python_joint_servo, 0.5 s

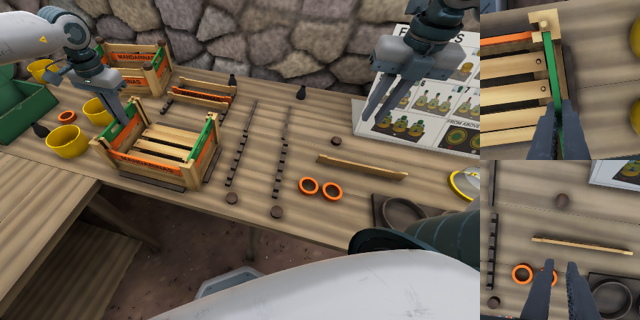R joints 102 85 -80 131 -74 106 -97, 377 -445 219, 0 0 -100, -57 -82 0, 18. L joints 100 29 -106 83 -80 80 18, 689 173 108, 0 0 -100, 57 82 0, 7. Torso joints 685. Base. Head -18 54. Camera 124 -25 560, 55 -18 -81, -32 -95 0
right.servo_j([1.774, 1.484, -1.389, 2.292, -1.299, 1.846, -1.690])
right.gripper.move(0.018)
left.servo_j([1.748, 0.500, -1.850, 1.448, -1.390, 1.399, 0.306])
left.gripper.move(0.007)
torso.move(0.685)
base.move(0.000, 0.000, 0.000)
head.move(-0.323, 0.948)

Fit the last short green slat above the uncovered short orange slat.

left.servo_j([1.747, 0.498, -1.851, 1.444, -1.391, 1.399, 0.305])
left.gripper.move(0.018)
